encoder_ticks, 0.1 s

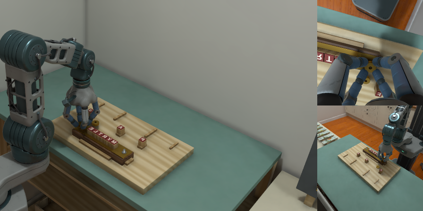R joints -5 -17 -7 129 0 57 -49, 474 110 84, 1 0 -100, 35 94 0, 22, tips 0 -20 156, 21 0 157, 0 21 157, -20 0 157. Torso joints 532. Camera -205 -935 956, 61 59 -53, 74 -67 10
1995,1857,1970,3519,2052,2701,1494,22,0,-20,156,21,0,157,0,21,157,-20,0,157,532

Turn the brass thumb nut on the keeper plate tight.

1942,1942,1966,3521,2054,2703,1805,7,0,-12,153,7,0,150,0,5,149,-4,0,150,532
